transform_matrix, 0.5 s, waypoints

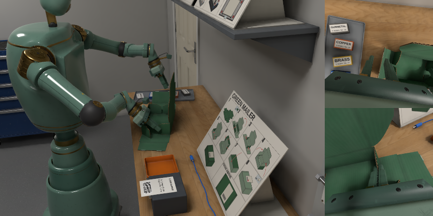R 502 -106 38, 74 -5 -67, -6 -100 1, 2. L 525 201 128, 40 -10 -91, -6 -99 9, 30. Base. Camera 642 -1318 735, -8 89 -44, 100 7 -5
right matrix: 0.673 -0.064 0.737 0.502 -0.038 -0.998 -0.052 -0.106 0.738 0.007 -0.674 0.038; gripper: 0.002
left matrix: 0.912 -0.063 0.405 0.525 -0.022 -0.994 -0.105 0.201 0.409 0.087 -0.908 0.128; gripper: 0.030
base: 0.000 0.000 0.000

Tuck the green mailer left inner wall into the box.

right matrix: 0.681 -0.060 0.729 0.502 -0.030 -0.998 -0.055 -0.106 0.731 0.015 -0.682 0.034; gripper: 0.000
left matrix: 0.909 -0.054 0.414 0.543 0.120 -0.916 -0.383 0.176 0.400 0.398 -0.826 0.078; gripper: 0.057
